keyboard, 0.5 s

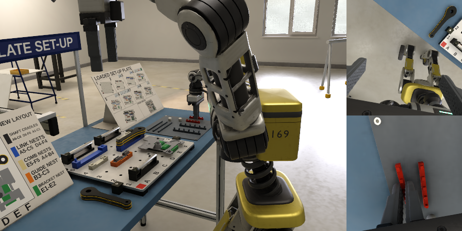R 99 514 1530, 0 100 0, -42 0 -91, 6. L -143 90 649, 0 100 0, 6 0 100, 110. Base. Camera 1403, -1 31 95, 100 4 0

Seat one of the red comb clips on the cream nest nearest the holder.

R> a60 r60 s47 q16 x6
